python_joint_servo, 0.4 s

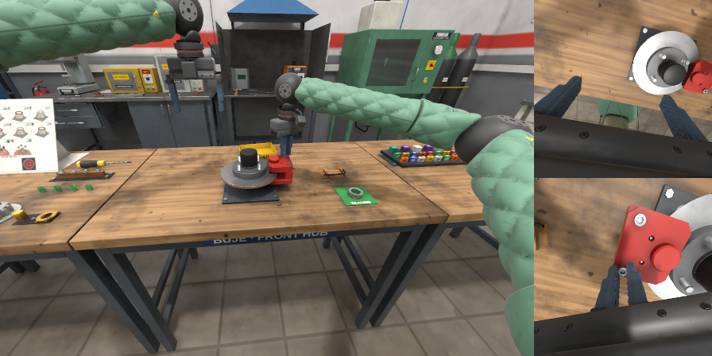R joints 99 39 -85 100 99 -99 -148, 785 -141 120, 0 0 -100, -49 87 0, 12. L joints 119 36 -94 96 -66 100 -119, 750 124 288, 0 0 -100, 0 -100 0, 110. Torso joints 479. Base. Head -6 31. Camera 152 -9 410, 85 -9 -53, -10 -99 0
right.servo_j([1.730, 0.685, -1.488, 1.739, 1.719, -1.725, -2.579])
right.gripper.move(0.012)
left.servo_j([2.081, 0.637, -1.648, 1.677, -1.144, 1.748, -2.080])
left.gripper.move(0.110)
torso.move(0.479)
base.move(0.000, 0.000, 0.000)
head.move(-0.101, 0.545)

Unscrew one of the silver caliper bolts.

right.gripper.move(0.027)
